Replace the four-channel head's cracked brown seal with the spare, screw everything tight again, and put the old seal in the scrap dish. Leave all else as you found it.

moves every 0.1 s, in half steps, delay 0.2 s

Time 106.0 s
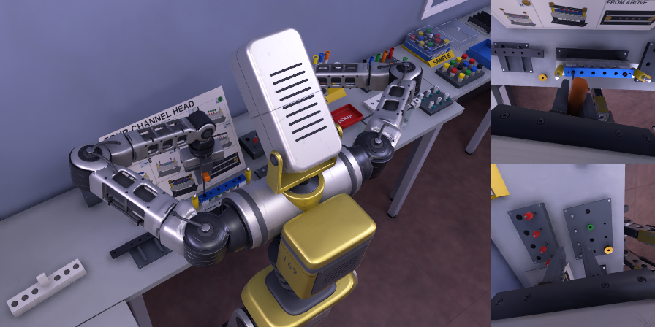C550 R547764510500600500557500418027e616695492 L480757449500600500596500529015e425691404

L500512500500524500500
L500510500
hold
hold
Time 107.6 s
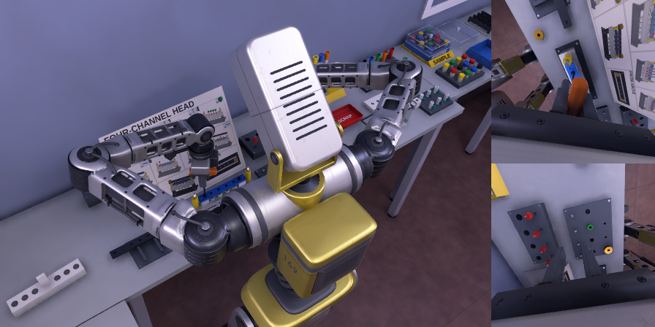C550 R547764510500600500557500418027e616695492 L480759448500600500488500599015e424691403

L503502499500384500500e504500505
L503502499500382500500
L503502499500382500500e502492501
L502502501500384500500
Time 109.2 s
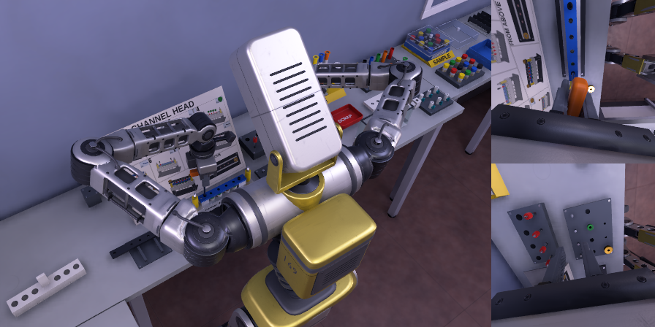C550 R547764510500600500557500418027e616695492 L481758449500600500535500406015e426687404

L501500498500614500500e498502499
L501500498500616500500
L501500498500616500500
L499500497500616500500e500506500
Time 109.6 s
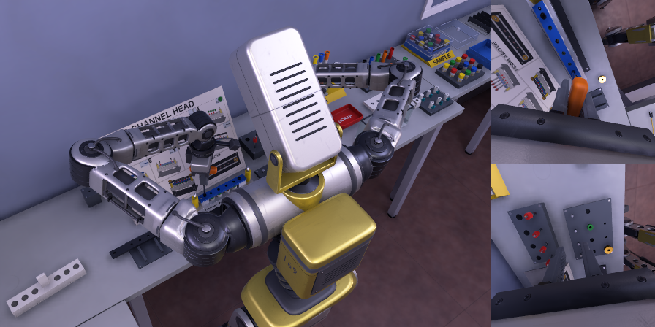C550 R547764510500600500557500418027e616695492 L481757448500600500479500402015e426687404

L498500496500616500500
L499500497500616500500
L498500499500616500500e500504500
L497500501500618500500
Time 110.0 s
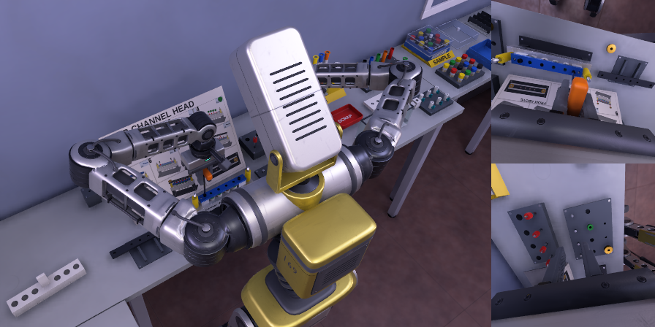C550 R547764510500600500557500418027e616695492 L480757448500600500411500454015e425688404

L497500501500618500500
L498500499500616500500e502502501
L497498501500616500500
L497498501500616500500
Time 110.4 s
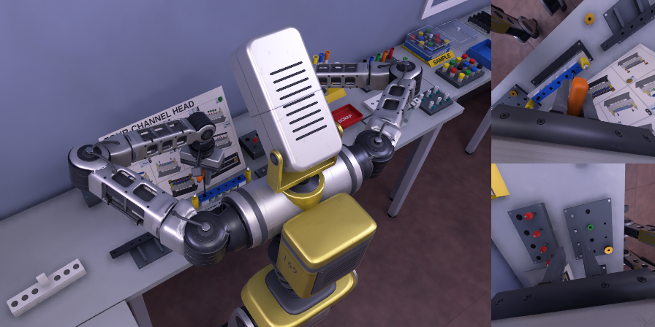C550 R547764510500600500557500418027e616695492 L480757448500600500413500550015e425690403

L497500501500616500500e502500501
L499500502502616501500
L501500503502616501500
L499500502500616500500
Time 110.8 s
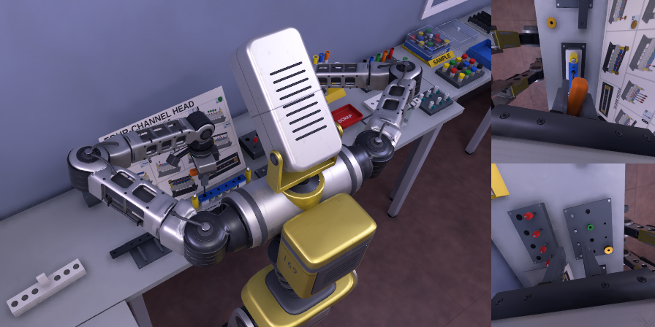C550 R547764510500600500557500418027e616695492 L480757448500600500473501596015e424690403

L499500502500616500500e500500500
L501500503500616500500
L502500504500618500500
L501500503500618500500e502504504
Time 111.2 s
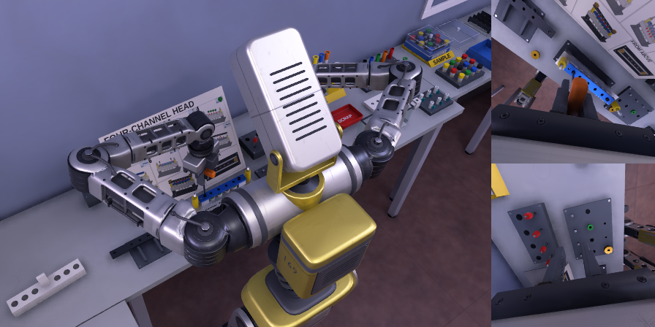C550 R547764510500600500557500418027e616695492 L479757448500600500557500582015e424691403

L502500501500616500500
L503502499500608500500
L502506501500568500500
L500512500
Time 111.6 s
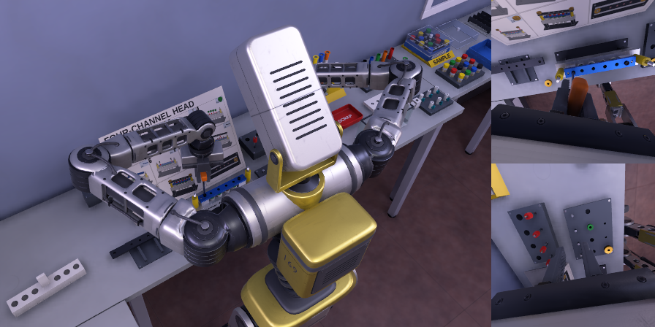C550 R547764510500600500557500418027e616695492 L480757449500600500600500508015e425692404

hold
L500504500500500500500
hold
hold
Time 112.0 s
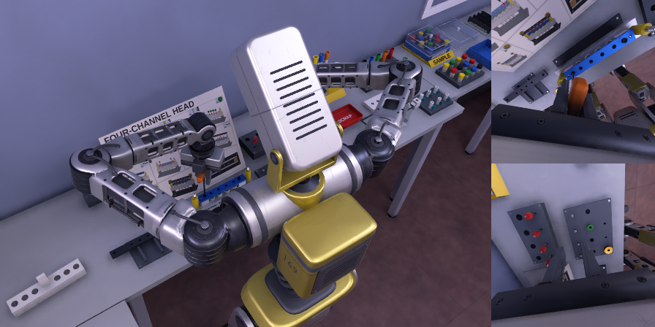C550 R547764510500600500557500418027e616695492 L480759449500600500598500478015e425693404

L497502501500450500500e499490497
L497502501500402500500
L498502499500384500500
L498502499500382500500
L498502499500382500500e500498500
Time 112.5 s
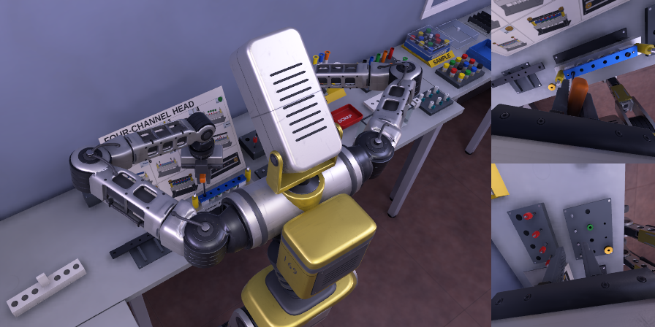C550 R547764510500600500557500418027e616696492 L480759449500600500599500513015e425692404

L499502497500382500500
L499502497500382500500
L499502497500384500500e499496497
L501502498500384500500
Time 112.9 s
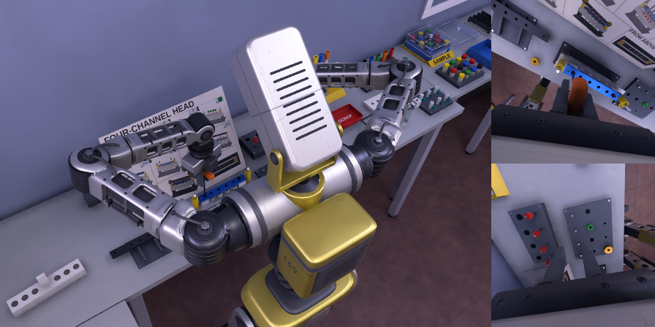C550 R547764510500600500557500418027e616695492 L480759448500600500542500591015e424693403

L501502498500384500500
L501502498500384500500e500496500
L503502499500384500500
L503502499500384500500
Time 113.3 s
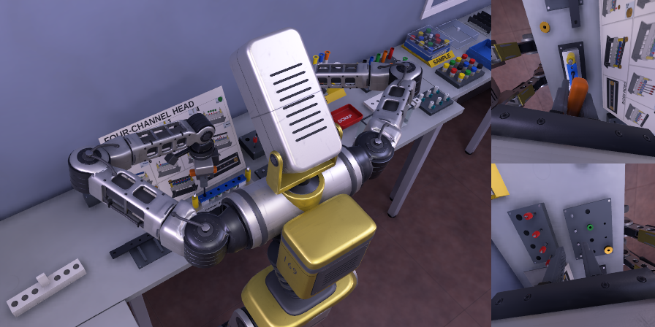C550 R547764510500600500557500418027e616696492 L480759448500600500467500594015e424692403

L503502499500382500500e502498504
L502502501501382498500
L502502501501384498500
L503502502500384500500e504496505
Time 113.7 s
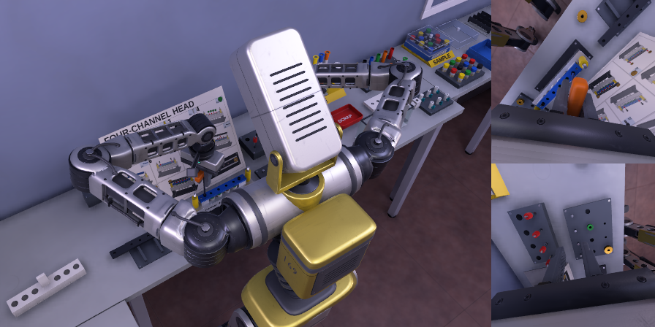C550 R547764510500600500557500418027e616695492 L480759448500600500406500534015e425691403

L503502502500384500500
L501502503500384500500
L501502503501384498500e503496502
L501502503501382498500
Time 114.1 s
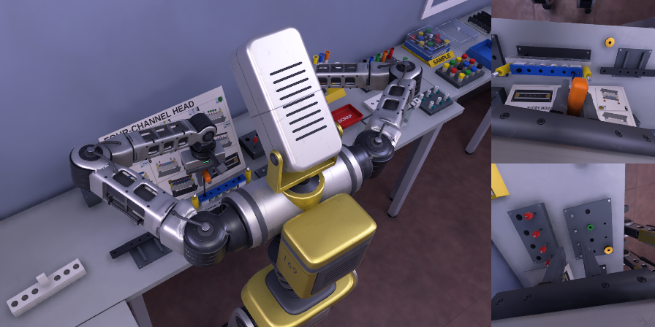C550 R547764510500600500557500418027e616695492 L481759448499600500414499449015e425691404

L499502504502382501500
L499502504500384500500
L498500503500392500500e502494501
L499494502502432501500
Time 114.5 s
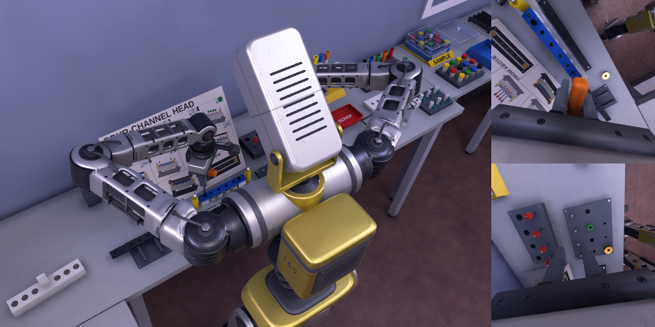C550 R547764510500600500557500418027e616695492 L481758448500600500486500401015e425690404

L499488502502484501500
L500488500500546500500
L501496498500594500500
L501500498500612500500e500502500
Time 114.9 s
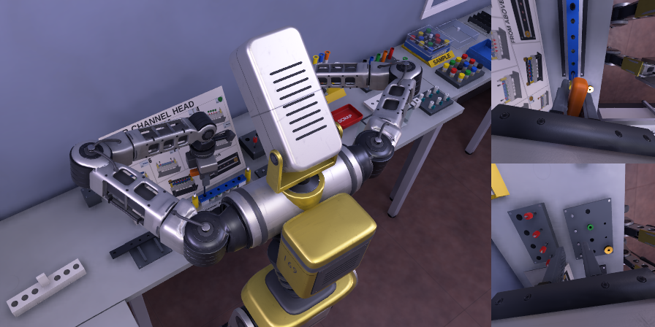C550 R547764510500600500557500418027e616695492 L480757449500600500535500406015e425689404

L501500498500616500500
L501500498500616500500
L499500497500616500500e500504500
L497500498500616500500
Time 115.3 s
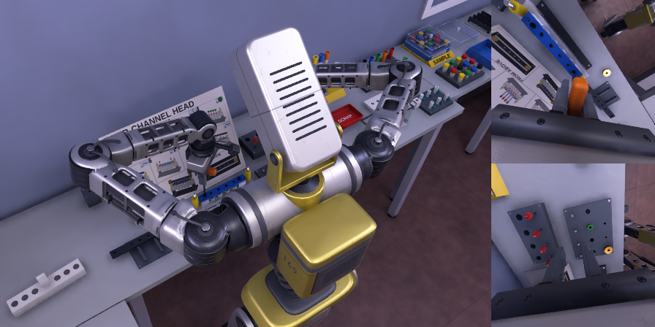C550 R547764510500600500557500418027e616695492 L481757448500600500458500409015e425689404

L497500498500616500500
L498500499500616500500e498500496
L498500499500616500500
L498500499499618502500
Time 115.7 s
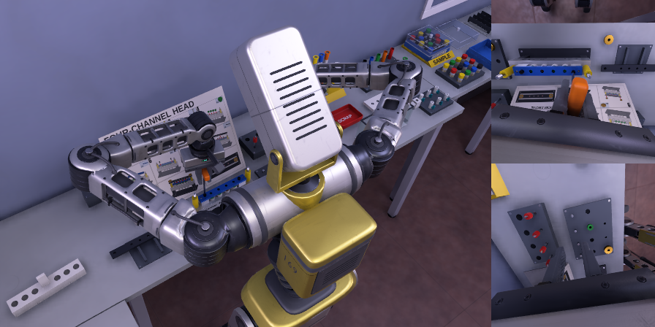C550 R547764510500600500557500418027e616695492 L480757448500600500403500474015e425691403

L498500499500618500500e500502500
L499500502500616500500
L497500501500616500500
L499500502500616500500e498502499
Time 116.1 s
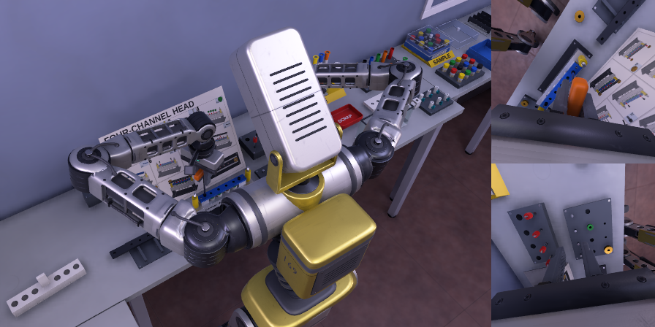C550 R547764510500600500557500418027e616695492 L480757448500600500426500568015e424691403

L499498502500616500500
L499498502500616500500
L499500502500616500500e500500500
L499502504500616500500
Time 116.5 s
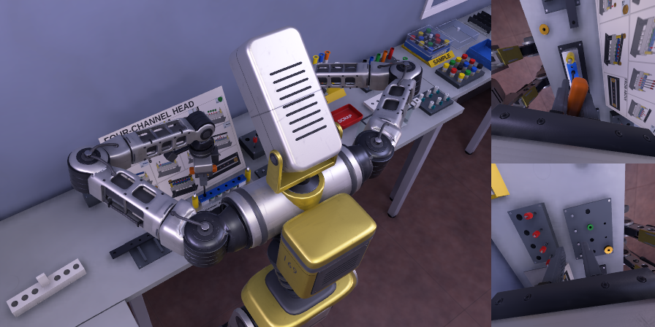C550 R547764510500600500557500418027e616695492 L480757448500600500505500600015e424692403

L501500503500616500500
L502500501500616500500e498498499
L502500501501618498500
L502500501500618500500
